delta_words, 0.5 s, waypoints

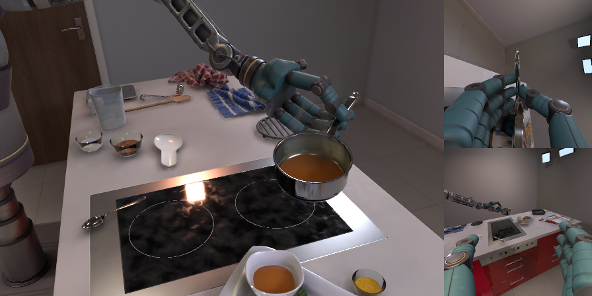R -851 254 599, 99 13 -7, -8 7 -99, 202, tips 0 -119 232, 37 116 235, 0 116 235, -37 116 235. L 254 397 820, 74 27 -61, 1 -92 -38, 0, tips 0 15 230, 37 -13 233, 0 -14 234, -37 -19 234. Camera 633, -3 49 87, 100 6 0

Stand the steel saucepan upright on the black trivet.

R left 1 tipaway 0 L left 15 down 17 away 83 tipnear 6 ccw 12 tipleft 5 close 1t500483493i500504498m500511495r500522491
